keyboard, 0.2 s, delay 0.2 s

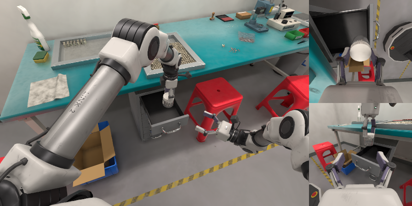R 215 596 428, -84 0 54, 54 0 84, 86. L 73 587 577, 0 100 -1, 20 -1 -98, 56. Camera 1327, 0 74 67, 100 0 0

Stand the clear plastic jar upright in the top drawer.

L> a2 f27 w8 q13 x10
